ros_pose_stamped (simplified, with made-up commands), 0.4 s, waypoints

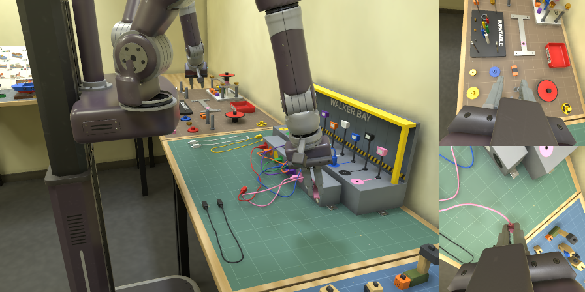R 414 -352 126, 26 -2 -96, 85 -46 24, 12. L 346 558 187, 16 60 -78, 97 -23 3, 36. Base. Camera -2 -980 531, 26 89 -38, 96 -28 -1
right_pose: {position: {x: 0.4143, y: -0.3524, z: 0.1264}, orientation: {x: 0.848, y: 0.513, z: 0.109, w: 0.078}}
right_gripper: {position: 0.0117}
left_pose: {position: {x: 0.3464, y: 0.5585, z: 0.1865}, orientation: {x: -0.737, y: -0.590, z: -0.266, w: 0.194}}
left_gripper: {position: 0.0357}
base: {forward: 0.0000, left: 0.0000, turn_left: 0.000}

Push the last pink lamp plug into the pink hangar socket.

right_pose: {position: {x: 0.5034, y: -0.2934, z: 0.1403}, orientation: {x: 0.882, y: 0.339, z: 0.326, w: -0.036}}
right_gripper: {position: 0.0000}
left_pose: {position: {x: 0.3459, y: 0.5585, z: 0.1867}, orientation: {x: -0.737, y: -0.591, z: -0.266, w: 0.194}}
base: {forward: 0.0002, left: 0.0000, turn_left: 0.000}
